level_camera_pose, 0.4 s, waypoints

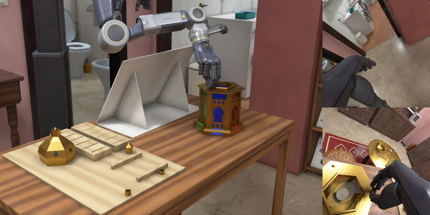R 171 370 1318, 0 100 -1, 34 -1 -94, 11, tips 14 33 124, 23 59 125, 5 60 125, -10 43 55, -22 42 51. L -96 199 2168, 0 100 0, -48 0 -88, 96, tips 15 12 123, 21 -106 124, 4 -106 125, -13 -107 122, -28 -104 102. Base. Camera 553, 0 33 94, 100 -1 0
R543593579500600499534499406011t500500500i500500500m500500500r500500500l500500500 L476550792500600500452500412096t500500500i500500500m500500500r500500500l500500500 B500500500

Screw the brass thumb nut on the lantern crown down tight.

R542592579500600499595500468016t500498500i500504500m500501500r500499503l500499503
